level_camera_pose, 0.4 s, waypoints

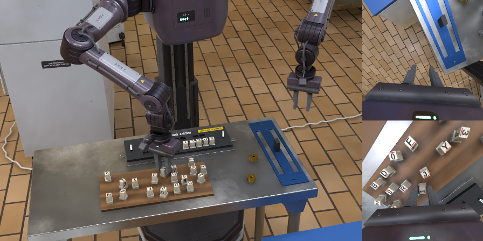R -105 1076 1335, 0 100 1, -87 0 50, 24. L 388 998 1564, 0 100 0, -92 0 38, 34. Base. Camera 1118, -2 55 83, 100 4 0
R474769584500600501413500550024 L597750641500600500408500538034 B500500500

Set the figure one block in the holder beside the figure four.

R474770584501600500413500550024
